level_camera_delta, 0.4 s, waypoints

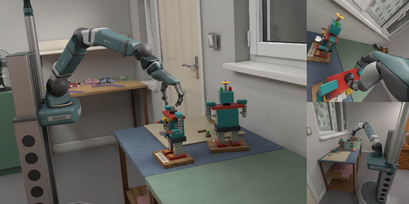R 51 315 1372, 3 100 -2, 78 -3 -63, 41, tips 15 18 124, 23 74 125, 6 74 126. Base. Camera 557, -2 22 98, 100 8 0

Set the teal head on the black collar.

R498497508500499501502t500497500i500506500m500506500 B500500500
